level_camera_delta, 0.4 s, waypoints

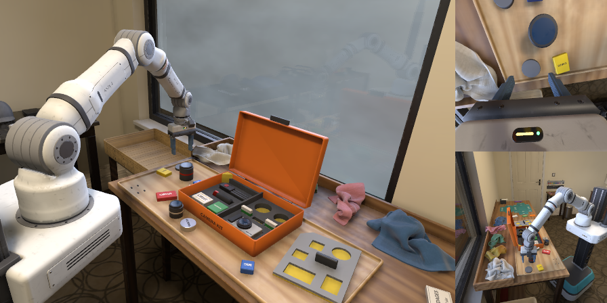R -169 545 1276, 0 100 0, -79 0 -61, 72. Camera 645, 2 39 92, 100 -5 0

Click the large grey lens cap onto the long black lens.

R497573507501500500500
